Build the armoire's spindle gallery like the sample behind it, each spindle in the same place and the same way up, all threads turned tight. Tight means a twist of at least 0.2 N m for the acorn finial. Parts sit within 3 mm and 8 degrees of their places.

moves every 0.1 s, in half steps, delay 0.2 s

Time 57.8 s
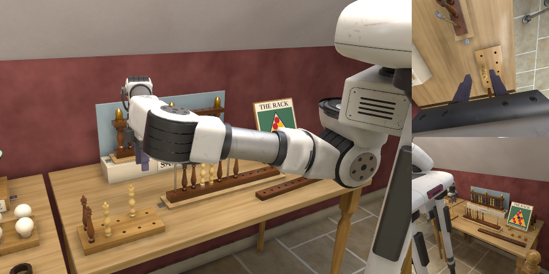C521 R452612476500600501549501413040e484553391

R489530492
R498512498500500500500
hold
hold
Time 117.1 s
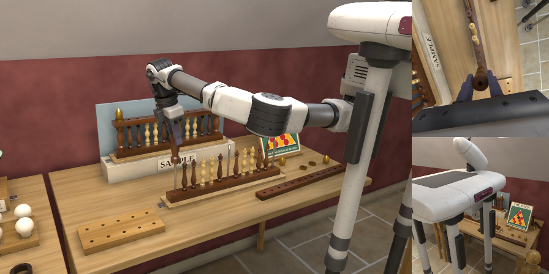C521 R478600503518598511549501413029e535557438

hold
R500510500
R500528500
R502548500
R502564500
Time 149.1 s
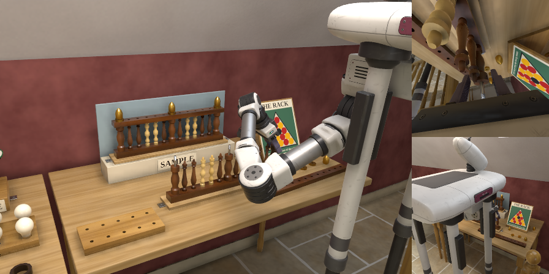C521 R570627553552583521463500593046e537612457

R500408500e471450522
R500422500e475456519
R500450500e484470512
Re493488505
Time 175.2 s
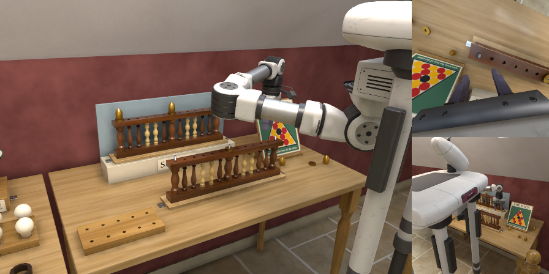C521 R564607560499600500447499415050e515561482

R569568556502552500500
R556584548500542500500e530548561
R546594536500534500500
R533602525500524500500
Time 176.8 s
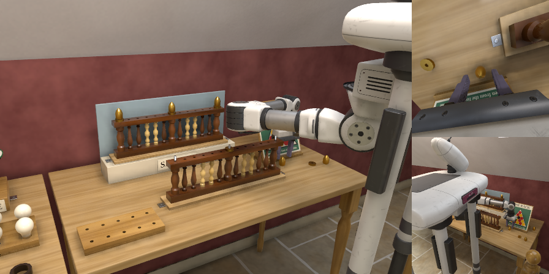C521 R585647579500600500410500456050e528581508

R500534498500500500460e504522499
R500520500500500500460e503518496
R500506500500500500460
hold
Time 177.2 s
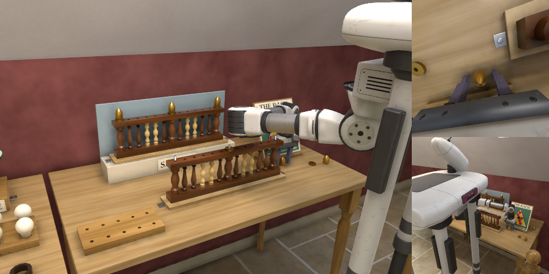C521 R585655579500600500410500456050e529585508

hold
R500500500500500500461
hold
hold
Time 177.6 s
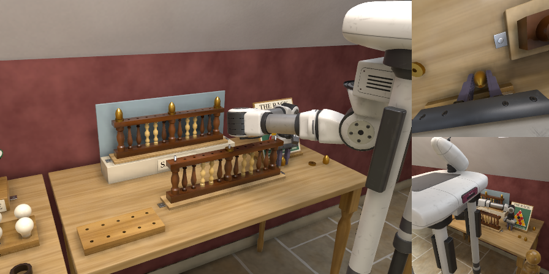C521 R585655579500600500410500456026e529586508

R500496500
R500480500
R500458502
R498426502
R496404497500496500500
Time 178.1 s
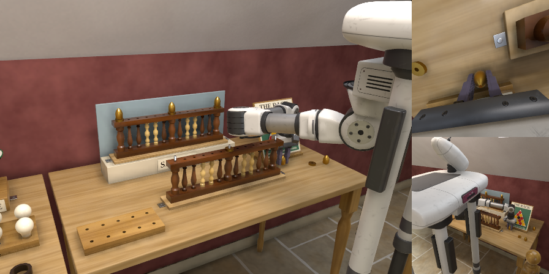C521 R585653579500600500410500456026e529585508

R493390493500488500500
R487388488500480500500
R476392481500468500500
R465396471500452500500
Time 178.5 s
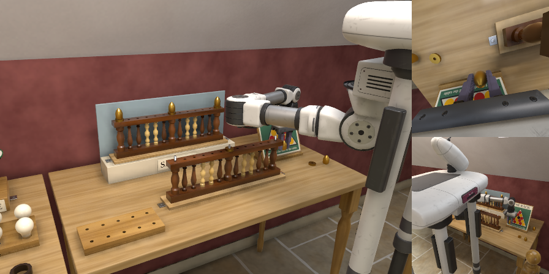C521 R584634578500600500413500451026e527576508

R455406458500436500500e474460454
R446416450500422500500
R439432443500410500500
R434444439500404500500
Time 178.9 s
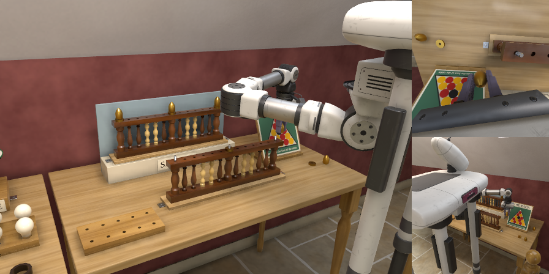C521 R576613571500600501436500423026e523566501

R432458434498400500500
R432468434500398500500
R432478434500398500500
R432482436500400500500
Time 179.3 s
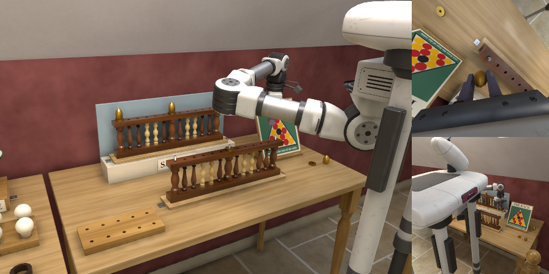C521 R563603559500600500498500400026e516559485

R432484436500400500500
R434486435500400500500
R432488434500398500500
R432492434500398500500
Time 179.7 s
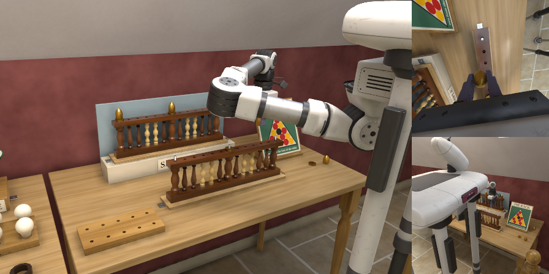C521 R549599546499600501563501422026e513555466

R432500436500400500500
R432508436500400500500e511494417
R436522437500404500500e513504421
R441538442500412500500
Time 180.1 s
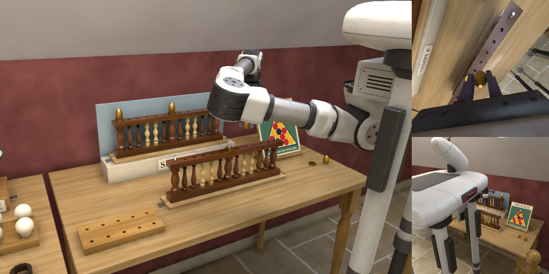C521 R536599533499600501598501481026e513551448

R461548460500438500500
R479546479500468500500
R493528495500490500500
R498510500
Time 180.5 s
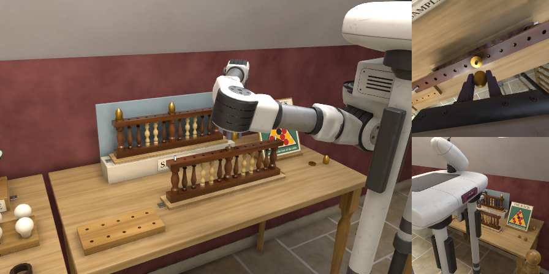C521 R525606523500600500594500534026e515553433

hold
R502500500500500500500
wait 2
R495502509
R491506521
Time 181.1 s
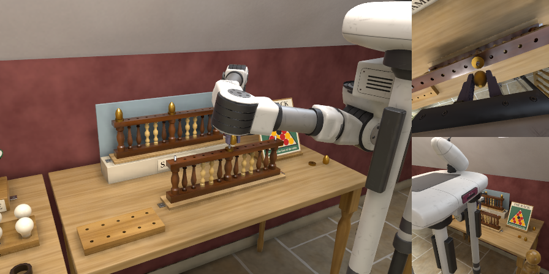C521 R525609523500600500593500536026e515554433

R490508527
R491508525
R494506515
R497506506
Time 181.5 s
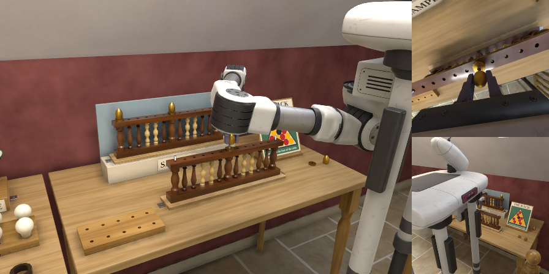C521 R524610526500600500593500536026e514555436

R500508500
R500510498
R500512498
R500514498
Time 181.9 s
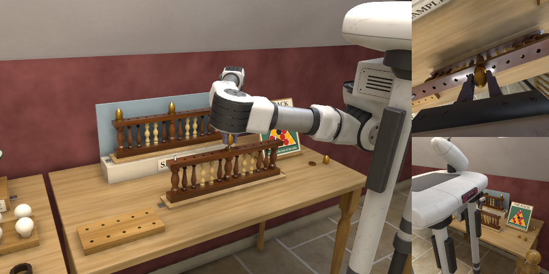C521 R523612528500600500593500536026e514556438

R500516498
hold
hold
hold
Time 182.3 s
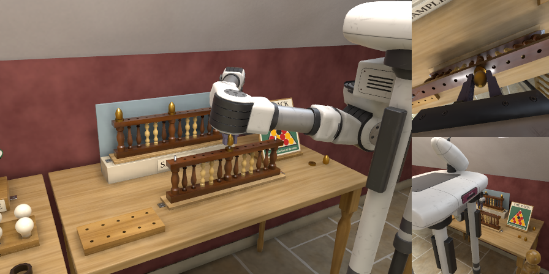C521 R523612528499600501593500536026e514556438

R500504498
R500496498
hold
hold
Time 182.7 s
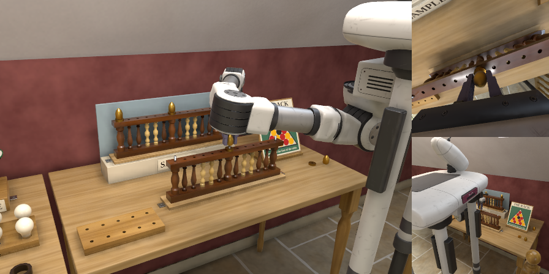C521 R523612528499600501593500536026e514556438

R500500498
R498504500
R498504502
R496502503
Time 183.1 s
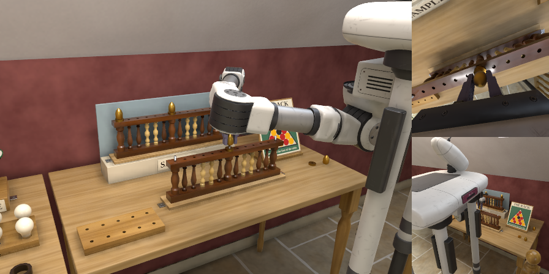C521 R523612528500600500593500536026e514556437

R496500499
R496500497
R501498496
R503498496
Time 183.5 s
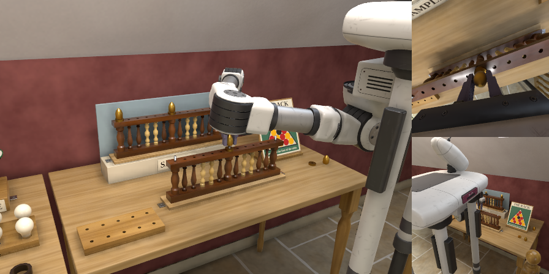C521 R522613528500600500593500536026e514556438

R504498497
R504500499
R506500501
R506500503
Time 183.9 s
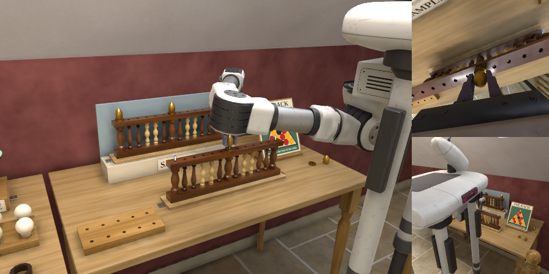C521 R523612528500600501593500536026e514556437

R501498504
R499498504
R497498504
R496500501
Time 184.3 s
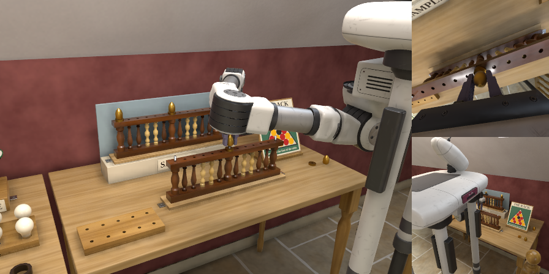C521 R523613528499600500593501536026e514556438

R498502500
R500504498
R502508498
R502508500
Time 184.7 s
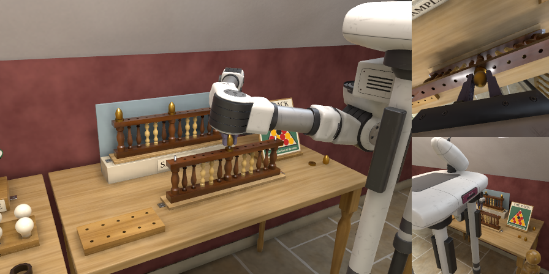C521 R522613528500600500593500536026e514556438

R502506500
hold
hold
R502502502500546500500
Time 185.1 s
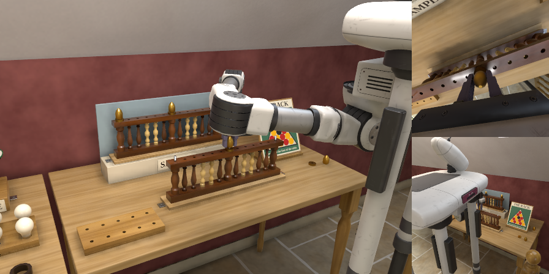C521 R523614528500600500593500536026e514557437

R502502502500592500500
R502504502500620500500
R502504500500622500500
R502504500500622500500e497522504
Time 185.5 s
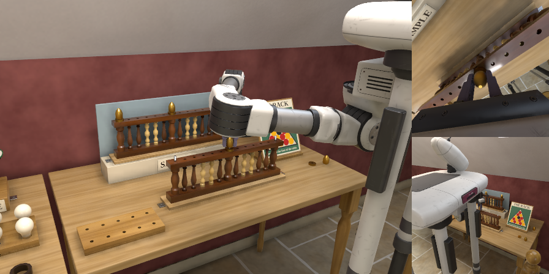C521 R523614528500600500600500498026e514558437

R504504501500622500500
R504504501500624500500
R504504501500624500500
R504504501500624500500
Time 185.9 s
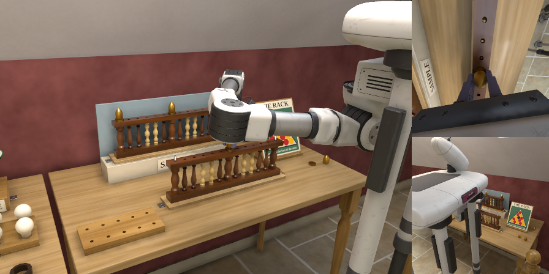C521 R523614527500600500565500424026e513561437

R504504501500622500500e498522498
R504504499500622500500
R504504499500622500500
R504504499500624500500
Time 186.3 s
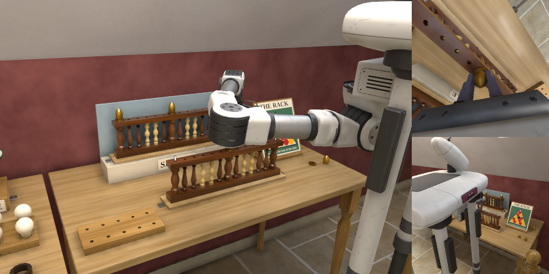C521 R523614527499600500487500401026e513564438

R502504498498624500500
R502504498498624500500
R502504498498614500500e498518502
R502502498498576500500
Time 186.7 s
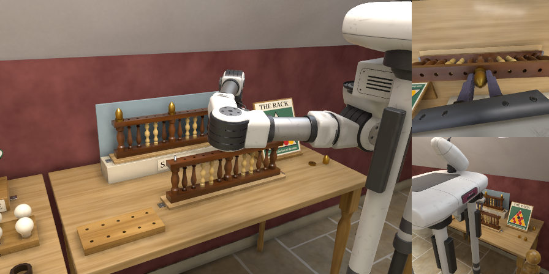C521 R523614527499600501417500444026e513566438

hold
R502502498498508500500
hold
hold
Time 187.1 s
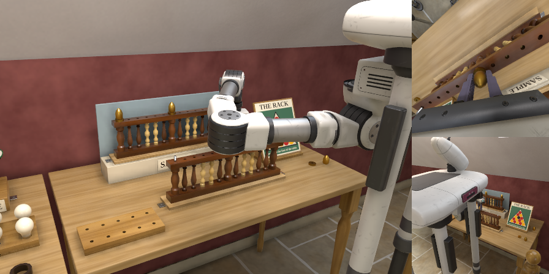C521 R523614527500600501401500485026e513568438

R502504498500500500510
R502504498500500500509
hold
hold
R500498500498474500500
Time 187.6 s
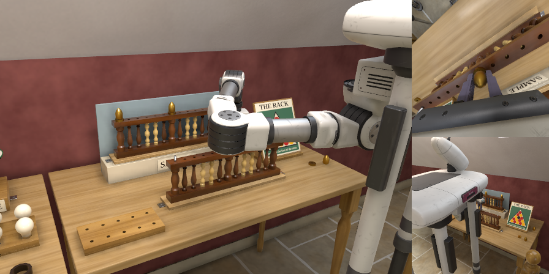C521 R523614527500600501401500485031e513569438

R500496502500426500500
R500496502500388500500
R500498500500372500500
R500500500500370498500
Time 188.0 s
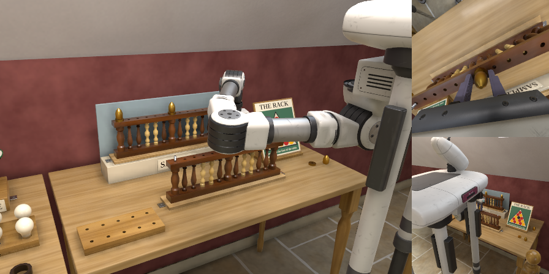C521 R523614527500600500406500465035e513568438

R500500500500370500500
R500500500500372500500
R500500500500372500500
R500500500502370500500
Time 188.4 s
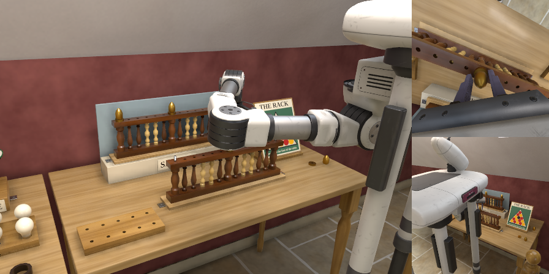C521 R523614527500600500469500405035e513565438

R500500500502370500500
R500500500500372500500
R500500500500372500500
R500500500500370500500
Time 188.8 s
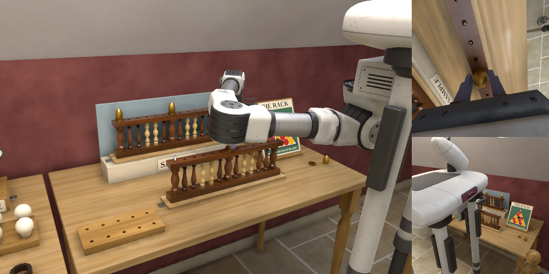C521 R523614527499600501555501416035e513562437

R500500500500370500500
R500500500500370500500
R500500500502372500500
R500500500502372500500
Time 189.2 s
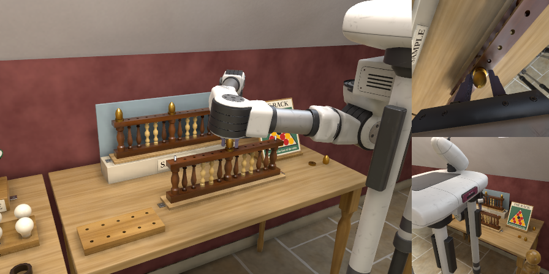C521 R523614527499600500600501490035e513558437

R500500500500370500500
R500500500500370500500
R500500500500372500500
R500500498500372500500e506480501
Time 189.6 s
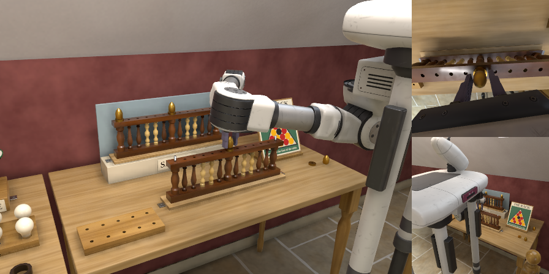C521 R523614527499600500570500572035e514554437

R500500498500370500500
R500500500500396500465
R500498500500446500500
R500500500500484500500
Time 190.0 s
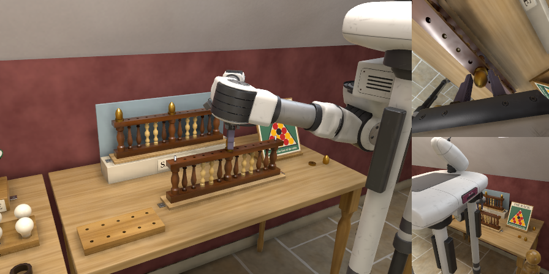C521 R523614527500600500488500599035e515549437

hold
hold
hold
R500500498500528500500
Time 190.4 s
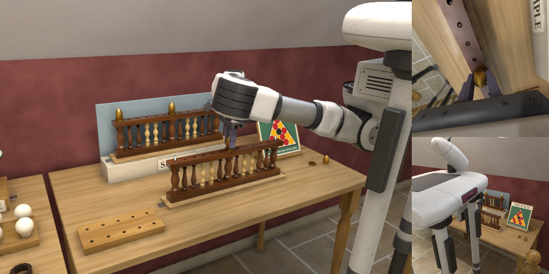C521 R523614528499600500464500593026e516547438

R500500498500576500500
R500500498500614500500
R500500500500628500500e492536497
R500500500500630500500
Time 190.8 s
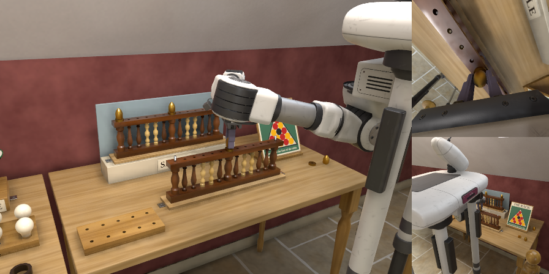C521 R523614528499600500495500600026e515548437

R500500500500630500500
R500500500500628500500
R500500500500628500500
R500500500500630500500
